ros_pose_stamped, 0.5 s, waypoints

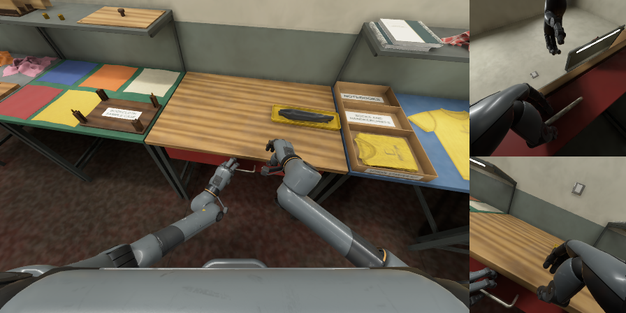R 508 -132 861, 34 23 -91, 94 -16 31, 34, tips 16 21 123, 26 72 124, 6 72 124, -13 40 66. L 549 1 702, 74 -46 -49, -41 26 -87, 31, tips 17 -26 123, 25 -68 125, 6 -81 126, -13 -41 67. Base. Head 0 55. Camera 122 0 1406, 57 0 -82, 0 -100 0
right_pose: {position: {x: 0.5083, y: -0.1316, z: 0.8614}, orientation: {x: 0.732, y: 0.648, z: 0.208, w: 0.031}}
right_gripper: {position: 0.0345}
right_thumb: {thumb_x: 0.0163, thumb_y: 0.0214, thumb_z: 0.1233}
right_index: {index_x: 0.0259, index_y: 0.0723, index_z: 0.1243}
right_middle: {middle_x: 0.0056, middle_y: 0.0724, middle_z: 0.1243}
right_ring: {ring_x: -0.0131, ring_y: 0.0401, ring_z: 0.0664}
left_pose: {position: {x: 0.5495, y: 0.0008, z: 0.7015}, orientation: {x: -0.417, y: 0.755, z: -0.442, w: 0.248}}
left_gripper: {position: 0.0313}
left_thumb: {thumb_x: 0.0169, thumb_y: -0.0263, thumb_z: 0.1234}
left_index: {index_x: 0.0254, index_y: -0.0677, index_z: 0.1248}
left_middle: {middle_x: 0.0056, middle_y: -0.0805, middle_z: 0.1262}
left_ring: {ring_x: -0.0131, ring_y: -0.0405, ring_z: 0.0667}
base: {forward: 0.0000, left: 0.0000, turn_left: 0.000}
head: {pan: -0.001, tilt: 0.959}

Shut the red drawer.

right_pose: {position: {x: 0.5030, y: -0.1369, z: 0.8635}, orientation: {x: 0.732, y: 0.648, z: 0.208, w: 0.031}}
right_gripper: {position: 0.0412}
right_thumb: {thumb_x: 0.0170, thumb_y: 0.0175, thumb_z: 0.1233}
right_index: {index_x: 0.0260, index_y: 0.0765, index_z: 0.1243}
right_middle: {middle_x: 0.0056, middle_y: 0.0756, middle_z: 0.1243}
right_ring: {ring_x: -0.0135, ring_y: 0.0406, ring_z: 0.0660}
left_pose: {position: {x: 0.5328, y: 0.0125, z: 0.7096}, orientation: {x: -0.419, y: 0.757, z: -0.438, w: 0.246}}
left_gripper: {position: 0.0354}
left_thumb: {thumb_x: 0.0169, thumb_y: -0.0254, thumb_z: 0.1234}
left_index: {index_x: 0.0255, index_y: -0.0703, index_z: 0.1248}
left_middle: {middle_x: 0.0056, middle_y: -0.0840, middle_z: 0.1249}
left_ring: {ring_x: -0.0130, ring_y: -0.0406, ring_z: 0.0664}
base: {forward: 0.0001, left: 0.0000, turn_left: 0.000}
